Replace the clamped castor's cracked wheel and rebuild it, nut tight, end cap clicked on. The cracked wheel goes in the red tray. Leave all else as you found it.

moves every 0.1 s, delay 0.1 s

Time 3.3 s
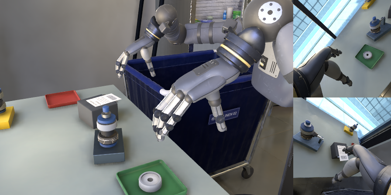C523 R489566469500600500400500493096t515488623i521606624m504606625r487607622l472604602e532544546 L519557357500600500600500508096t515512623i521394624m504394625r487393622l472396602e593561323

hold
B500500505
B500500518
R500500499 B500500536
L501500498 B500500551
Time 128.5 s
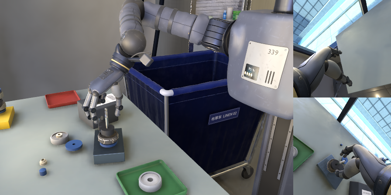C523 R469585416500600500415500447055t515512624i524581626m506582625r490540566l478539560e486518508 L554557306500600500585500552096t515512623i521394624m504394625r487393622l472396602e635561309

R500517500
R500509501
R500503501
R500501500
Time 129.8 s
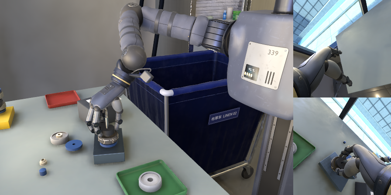C523 R469592416500600500415500447041t515518624i524573626m506574625r490540566l478539560e485521508 L554557306500600500585500552096t515512623i521394624m504394625r487393622l472396602e635561309

Rt500504500i500494500m500495500
Rt500504500i500499499m500495500
Rt500502500i500496499m500499500
Rt500509498i499493498m500497498r500501498l501500498
Rt501516496i499490498m500494497r500500497
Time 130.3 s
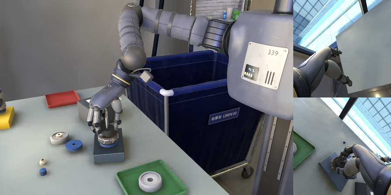C523 R469592416500600500415500447034t515521625i524569626m506570626r490540566l478539560e485521508 L554557306500600500585500552096t515512623i521394624m504394625r487393622l472396602e635561309

R500499501t501517496i499490498m500492497r500500497l501500497
R500492501i499489498m500492498r500500497
R500483500r500500497l500500498
R501472500t501516496i498490497r500500497l500500498
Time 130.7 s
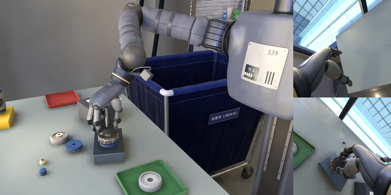C523 R469590416500600500415500447031t515522624i525568626m506569625r490540562l479540556e485520508 L554557306500600500585500552096t515512623i521394624m504394625r487393622l472396602e635561309

R501464500r500500497l500500498
R500456500e507479504
R498454496m500492497r500501497l500501498
R494471480
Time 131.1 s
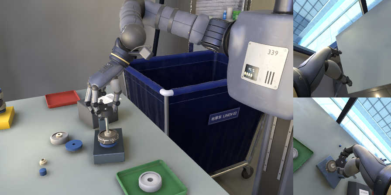C523 R469574416500600500415500447031t515522624i524567625m506569625r490540559l479540554e487514510 L554557306500600500585500552096t515512623i521394624m504394625r487393622l472396602e635560309

R489494463
R485510453r500501499l500501498
R484516452e491501451
R485518454
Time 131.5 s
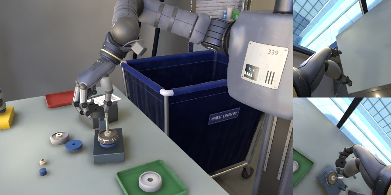C523 R464572401501600500415501447031t515522624i524567625m506569625r490541557l478541552e485510497 L554557306500600500585500552096t515512623i521394624m504394625r487393622l472396602e635560309

R486520457r499501499
R487528461
R489537467
R492545477e498522472
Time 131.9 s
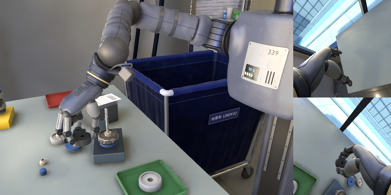C523 R459582383501600500415501447031t515522624i524567625m506569625r490542556l478542551e482515477 L554557306500600500585500552096t515512623i521394624m504394625r487393622l472396602e635560309

R495549488
R498547496
R500542500
R500531500
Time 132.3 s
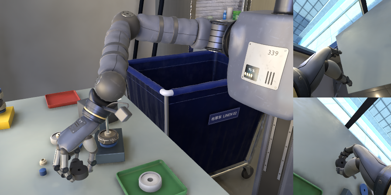C523 R457601378501600500415501447031t515522624i524567625m506569625r490542556l478542551e481525468 L554557306500600500585500552096t515512623i521394624m504394625r487393622l472396602e635561309

R500522500e500509495
R500513500e500505497
R500507501t502517497r500501500e500503498
hold
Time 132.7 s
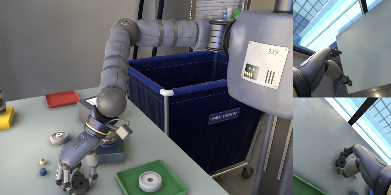C523 R457610378500600500415500447031t515522624i524567625m506569625r490542556l478542551e481531466 L554557306500600500585500552096t515512623i521394624m504394625r487393622l472396602e635560309

R500500500
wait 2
Rt501513497i499493498m500495498
Rt500505499i500498499m500498499
Rt500499500i500501500m500501500
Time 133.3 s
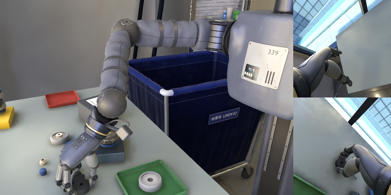C523 R457610378500600500415500447031t516522624i524567625m506568625r490543556l478542551e481531466 L554557306500600500585500552096t515512623i521394624m504394625r487393622l472396602e635560309

Rt500498500i500502500m500502500
Rt500497500i500503500m500503500
Rt500496500i500504500m500504500
Rt500489500i500513500m500512501r500499502l500499504
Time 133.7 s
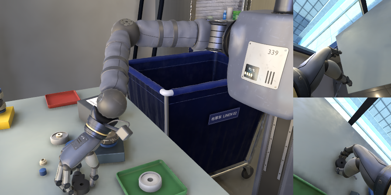C523 R457610378500600500415500447036t516519624i525570625m506571625r490543556l478542551e481531466 L554557306500600500585500552096t515512623i521394624m504394625r487393622l472396602e635560309

Rt500485500i499519500m500517501r500498506l500499503
Rr500499504l501498506
Rt499494500m500509500l501500503
Rm500505500r500500502l500500503
